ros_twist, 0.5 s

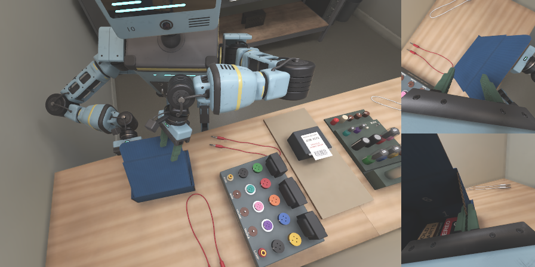R 516 -147 113, 96 26 -13, 26 -97 1, 2. L 495 22 255, 38 -26 -89, -76 -64 -14, 60. Base. Camera 744 155 795, -50 -6 -86, -6 100 -3

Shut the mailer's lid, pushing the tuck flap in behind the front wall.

right_twist: {linear: {x: 0.000, y: 0.000, z: 0.000}, angular: {x: 0.00, y: 0.00, z: 0.00}}
right_gripper: {position: 0.000}
left_twist: {linear: {x: 0.032, y: -0.141, z: -0.012}, angular: {x: 0.19, y: 0.35, z: -0.62}}
left_gripper: {position: 0.060}
cmd_vel: {linear: {x: 0.000, y: 0.000}, angular: {z: 0.000}}
